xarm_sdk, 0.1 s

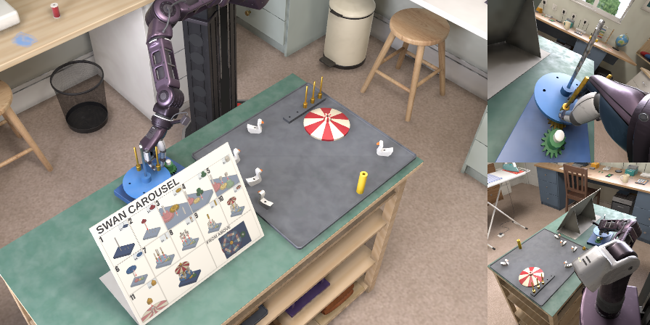R 80 -780 878, 27 -22 -94, -49 -87 6, 3, tips 13 29 105, 13 51 105, 6 37 54, -8 35 48, -18 35 44. Base. Camera 770 -1786 2197, -26 62 -74, 92 39 0
arm.set_servo_cartesian([79.6, -779.6, 878.2, 176.4, -19.9, -28.1])
arm.set_gripper_position(29)
arm.move_thumb(12.9, 28.6, 104.6)
arm.move_index(13.0, 50.8, 105.2)
arm.move_middle(5.6, 37.1, 54.3)
arm.move_ring(-8.1, 35.5, 47.9)
arm.move_little(-18.1, 34.6, 43.6)
base.move(0.0, 0.0, 0.0)

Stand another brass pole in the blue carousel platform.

arm.set_servo_cartesian([79.4, -779.5, 878.5, 176.4, -19.8, -28.1])
arm.set_gripper_position(0)
arm.move_thumb(13.2, 33.5, 103.1)
arm.move_index(13.5, 45.4, 103.7)
arm.move_middle(5.5, 37.1, 54.6)
arm.move_ring(-8.2, 35.1, 48.2)
arm.move_little(-17.8, 34.1, 44.0)
base.move(-0.1, 0.0, 0.0)
